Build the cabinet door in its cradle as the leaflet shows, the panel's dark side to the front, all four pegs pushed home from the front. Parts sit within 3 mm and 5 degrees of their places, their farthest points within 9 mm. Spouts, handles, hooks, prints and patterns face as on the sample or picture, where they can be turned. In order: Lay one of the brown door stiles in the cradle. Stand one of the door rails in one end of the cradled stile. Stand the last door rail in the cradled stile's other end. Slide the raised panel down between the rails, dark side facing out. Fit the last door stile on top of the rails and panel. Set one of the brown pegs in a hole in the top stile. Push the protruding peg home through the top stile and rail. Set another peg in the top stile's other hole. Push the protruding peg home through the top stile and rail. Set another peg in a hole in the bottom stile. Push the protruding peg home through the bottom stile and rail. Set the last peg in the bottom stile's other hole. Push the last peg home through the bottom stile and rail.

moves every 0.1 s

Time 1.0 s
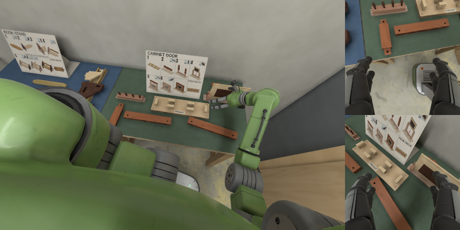C562 R570646357469576557583492556126t518426647i518574647m482574647r482426647e565624255 L411655307521587545593496463126t518574647i518426647m482426647r482574647e471620263 E522562

hold
hold
hold
hold
hold
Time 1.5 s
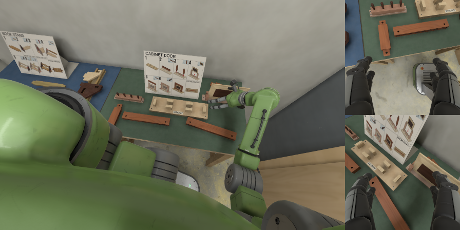C562 R569645357469576557583492556126t518426647i518574647m482574647r482426647e563624254 L409655307521587545593497463126t518574647i518426647m482426647r482574647e469620263 E522562

hold
hold
hold
R502504495499498497500t500505500i500495500m500495500r500505500 L494499498498498502500t500494500i500506500m500506500r500494500
R502508489499496493500t500511500i500489500m500489500r500511500 L486499495496496505500t500489500i500511500m500511500r500489500
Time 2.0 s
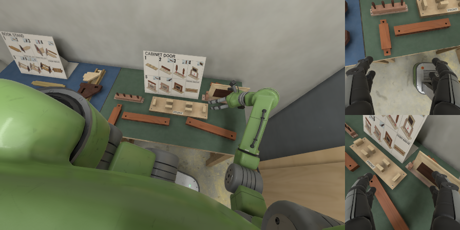C562 R569647356470578555581491557125t518429647i518570647m482570647r482430647e562624253 L407655306518588543594498465124t518570647i518430647m482430647r482570647e467620262 E522562

R502512484499495491500t500511500i500489500m500489500r500511500 L480498494495495507500t500489500i500512500m500512500r500488500
R503516483498494489500t500509499i500489499m500489499r500511499 L477498494494494508500t500491500i500511500m500511500r500489500
R505519481497493487500t500507500i500489500m500489500r500511500 L474498493492492510500t500494500i500511500m500511500r500489500
R507522479497492485500t500505500i500489500m500489500r500511500 L471498493491491512500t500495500i500511500m500511500r500489500
R508523477497492485500t500506500i500488500m500488500r500512500 L469497493490490513500t500495500i500511500m500511500r500489500
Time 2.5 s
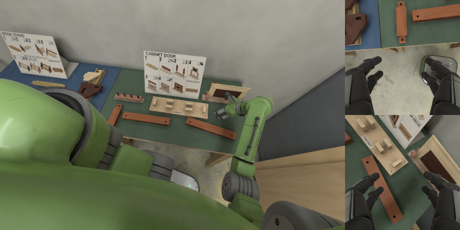C562 R572657346482585549569475568093t518443647i518552647m482552647r482448647e560628247 L393655303497595531597511477093t518557647i518448647m482448647r482552647e464623263 E522562

R507523476496492484500t500507500i500490500m500490500r500510500 L469497492490490513500t500493500i500511500m500511500r500489500
R506523476496491484500t500508500i500496500m500496500r500504500 L469498492490491512500t500492500i500511500m500511500r500489500
R506524476497491484500t500508500i500497500m500497500r500503500 L468498492490491512500t500491500i500512500m500512500r500488500
R506523477497492484500t500500501i500494500m500494500r500506500 L468498492491490513500t500491500i500512500m500512500r500488500
R507523477497492485500t500512499i500475496m500475496r500525496 L469499492491490513500t500491500i500505500m500505500r500495500
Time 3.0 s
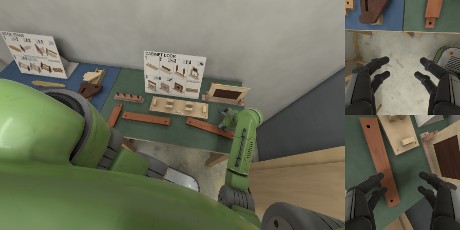C562 R576670334501591542549462579074t518452647i518542647m482542647r482458647e556632236 L375654299472595511595529491063t518544647i518465647m482465647r482535647e458625265 E522562

R507522478497492486500t500502500i500500499m500500499r500500499 L472498493491492512500t500492500i500505500m500505500r500495500
R505519481497493487500t500503499i500501500m500501500r500499500 L476498494492493510500t500490500i500504500m500504500r500496500
R504514485498495490500t500498500i500513501m500513501r500487501 L482499495494494508500t500497500i500507499m500507499r500493499
R503510489499497493500i500507501 L487499497496496506500t500485496i500525493m500525493r500475493
R502506493499498496500 L492499498498498503500t500496500i500500499m500500499r500500499
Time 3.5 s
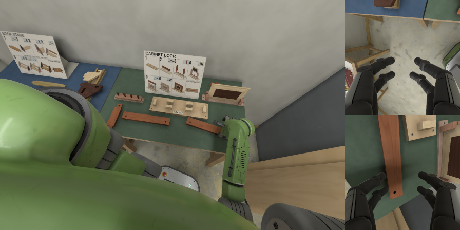C562 R579678326514591540533458585070t518456647i518543647m482543646r482457646e553634227 L364653296458591496591542496032t518529645i518480644m482480644r482520644e454627267 E522562

R501504496499499498500 L496500498499499502500i500494501m500494501r500506501
L499500498499499501500
Lt500501500
hold
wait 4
R501499498
